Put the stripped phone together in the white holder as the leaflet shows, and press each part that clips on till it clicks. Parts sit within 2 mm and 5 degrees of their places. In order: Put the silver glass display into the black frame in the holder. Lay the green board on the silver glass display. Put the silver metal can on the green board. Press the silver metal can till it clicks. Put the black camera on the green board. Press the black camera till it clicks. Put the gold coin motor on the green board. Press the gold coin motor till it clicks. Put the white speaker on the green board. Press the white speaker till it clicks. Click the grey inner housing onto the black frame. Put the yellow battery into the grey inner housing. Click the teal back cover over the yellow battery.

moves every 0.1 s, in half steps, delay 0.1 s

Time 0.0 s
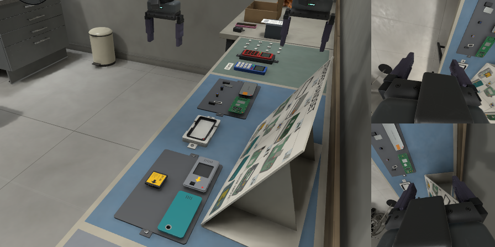C534 R585573455500600500592500460094e579442412 L487586498500600500592500460094e405535460

hold
R490500505
R473500509e494486523
R452500514e491484535
R434500518e493490531
R417500510e494494521
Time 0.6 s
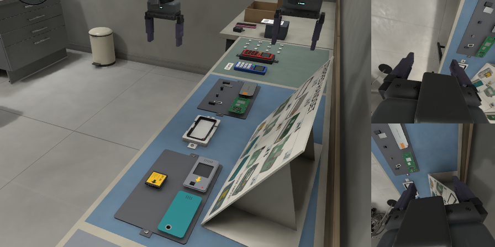C534 R578573458500600500592500460094e578440416 L488586498500600500592500460094e405535460

R410500495e495496519
R418500474e498496506
R433500456e502498488
R453502449
R471500456
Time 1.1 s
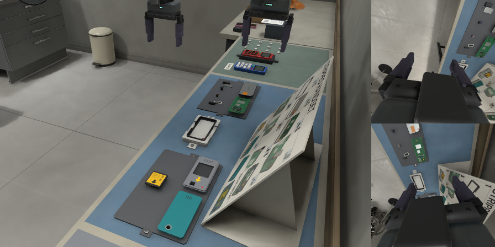C534 R556573452500600500592500460094e577439419 L487586498500600500592500460094e405535460

R487500472
R493500489
hold
hold
hold
B500500498
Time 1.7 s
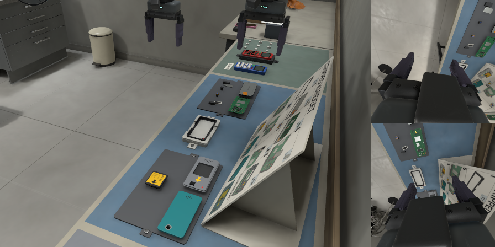C534 R553573447500600500592500460094e578440415 L487586498500600500592500460094e405535460

B501501493
B502503486
B503504479
B503505473
B504506466
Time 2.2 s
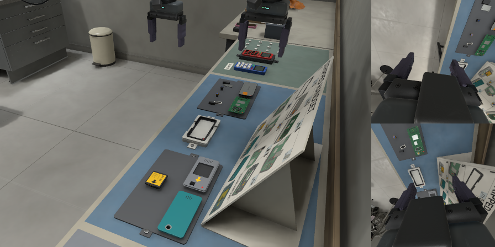C534 R554573444500600500590500457094e577440410 L489586497500600500590500457094e406535462

B505507460
B506509454
B507510448
B508510443
B508511438
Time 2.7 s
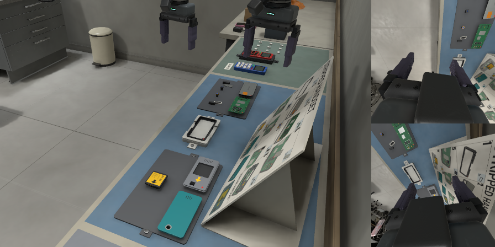C534 R554573428500600500582500442094e572440392 L500586491500600500582500442094e412535470

B509512433
B510513430
B510513427
B510513423
B511514421
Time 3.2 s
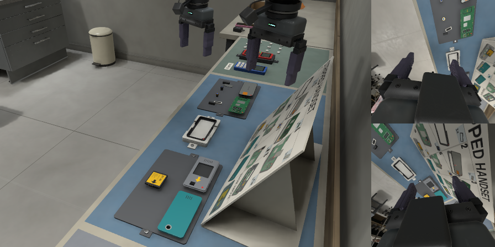C534 R550573405500600500564500423094e558440365 L514586480500600500564500423094e423535482

B511515419
B511515417
B511515416
B512514417
R500500500 B512514417
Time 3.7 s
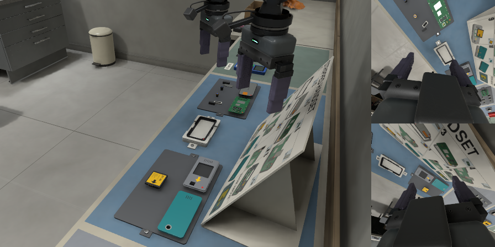C534 R537573378500600500537500407094e532440339 L525586461500600500537500407094e440535491

B511515418
B511515419
B511514422
B510513424
B510513427
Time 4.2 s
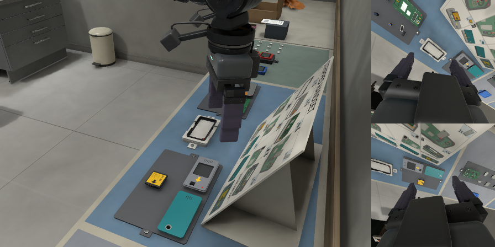C534 R517573358500600500507500400094e500440322 L531586440500600500507500400094e460535495

B509512431
B509511435
B508511440
B507510445
B506509450
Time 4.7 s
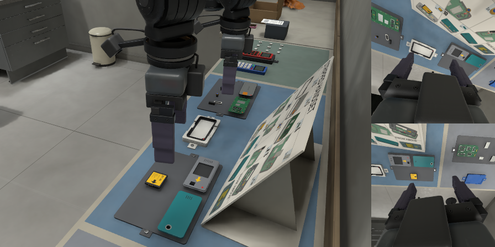C534 R496573346500600500481500402094e470439315 L531586422500600500481500402094e476535494

B506508456
B505507462
B504506468
B503505475
B502503482
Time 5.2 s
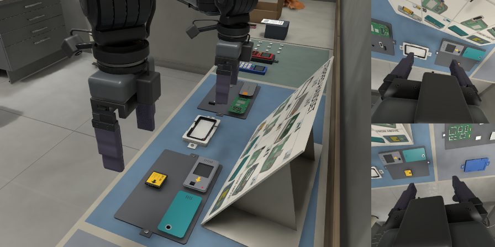C534 R481573342500600500466500406094e451439316 L528586411500600500465500406094e485535491

B502502488
hold
hold
hold
hold
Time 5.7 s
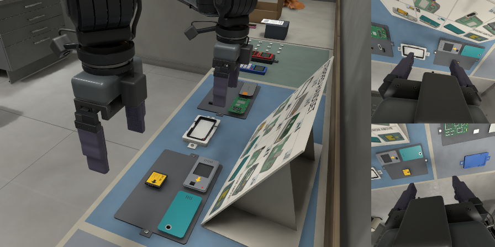C534 R478573341500600500462500408094e446439316 L527586408500600500462500408094e488535490

hold
L508506520503508499472
L517512542504518499500
L525518565507528498500
L528520576507534498500
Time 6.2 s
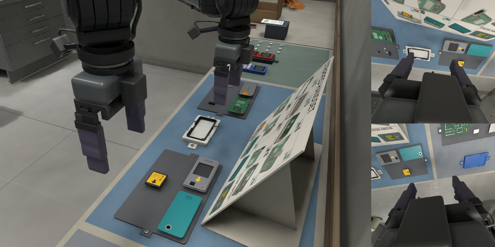C534 R478573341500600500462500408094e446439316 L529587413500600502456502410094e487536492

L530524581507536498500
L532524582509536499500
L532524582511536500500
L532524582510536502500
L532524582508536501500
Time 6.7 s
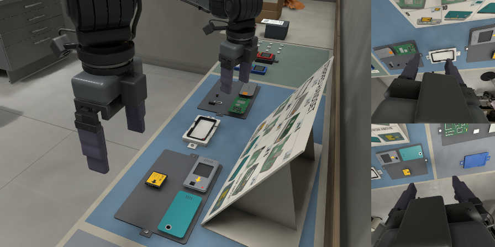C534 R478573341500600500462500408094e446439316 L538594434503600509429508430066e487538505

L532524582508534501500
L530526581510534502500
L531526579510536502500
L533526580509536503500
L531528584511534504500
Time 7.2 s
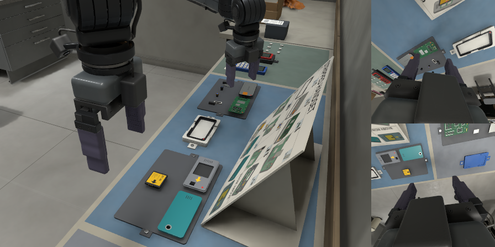C534 R478573341500600500462500408094e446439316 L547601459506598516408512463066e486538517

L530528581511534504500
L531528579511536504500
L531530579511536504500
L533530580511534504500
L531532579511534506500
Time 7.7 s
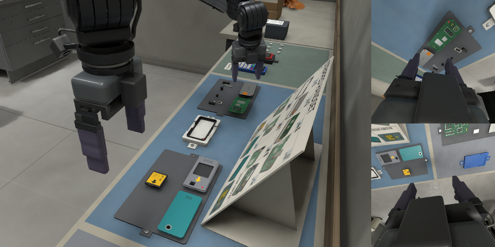C534 R478573341500600500462500408094e446439316 L556609481509597524401510497066e490536528

L530536577511534506500
L528540574511534506500
L528544570510532508500
L520544550508526507500
L512538530507520505500
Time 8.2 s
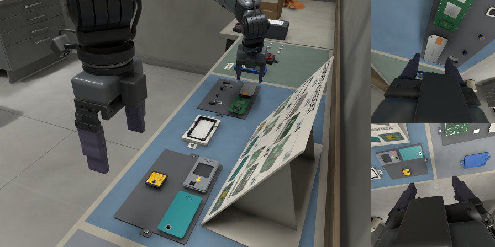C534 R478573341500600500462500408094e446439316 L564620502511595531404502528066e500531539

L504522512504512501500
L501506504502504501500
L500500500
hold
L500502500
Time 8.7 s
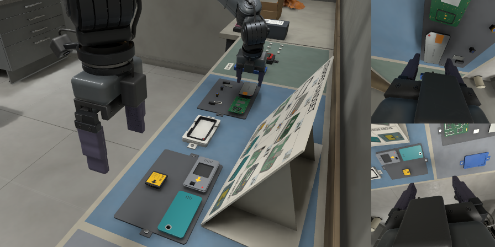C534 R478573341500600500462500408094e446439316 L565624504512594532407500536066e505529540

L497510501
L499520502
L499522502
L500518500
L498512499
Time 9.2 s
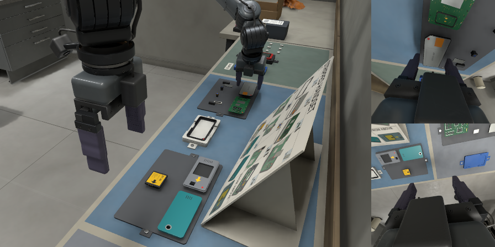C534 R478573341500600500462500408094e446439316 L565628505512594532407500535066e506529539

L500508500
hold
hold
L501500498500500500483
L500500500
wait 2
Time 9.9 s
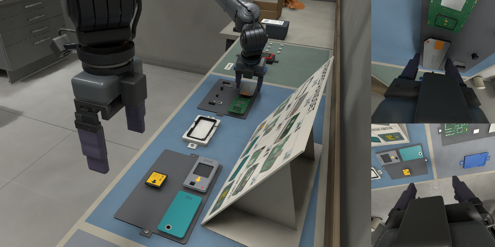C534 R478573341500600500462500408094e446439316 L565630504512594532407500535066e507529539

hold
hold
hold
hold
L498482495
L490466486
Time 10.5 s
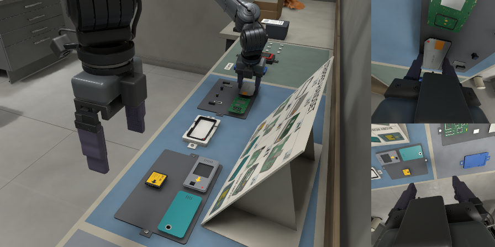C534 R478573341500600500462500408094e446439316 L564630505512594532407500535051e507529539

L474462465
L457468442500502500500
L446476425
L442484419
L443490417500502500500
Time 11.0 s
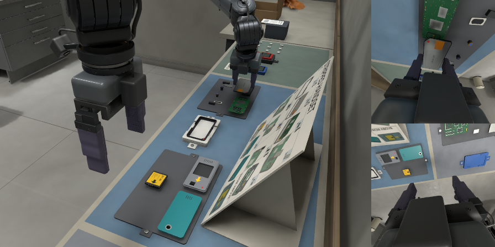C534 R478573341500600500462500408094e446439316 L558622495513594532407500536051e500531537

L443494417
L443496417
L441500417
L442502419499502502500
L442504419
